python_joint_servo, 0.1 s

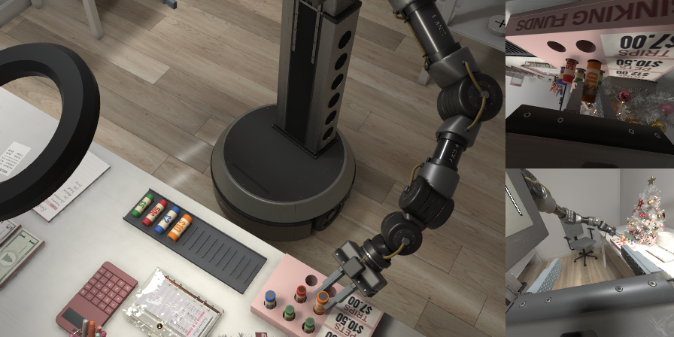R joints 26 49 -36 142 -39 8 -117, 315 -61 367, -3 99 -10, 100 4 5, 110. L joints 9 61 -20 69 -25 10 53, 566 604 94, 80 -20 -57, 24 97 -1, 24. Torso joints 799. Camera 993 811 1209, -41 -40 -82, -70 71 0
right.servo_j([0.460, 0.852, -0.628, 2.486, -0.680, 0.141, -2.041])
right.gripper.move(0.110)
left.servo_j([0.163, 1.056, -0.347, 1.197, -0.438, 0.171, 0.918])
left.gripper.move(0.024)
torso.move(0.799)

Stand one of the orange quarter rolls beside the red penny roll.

right.servo_j([0.459, 0.853, -0.627, 2.486, -0.679, 0.141, -2.042])
left.servo_j([0.162, 1.048, -0.350, 1.189, -0.431, 0.174, 0.909])
left.gripper.move(0.000)
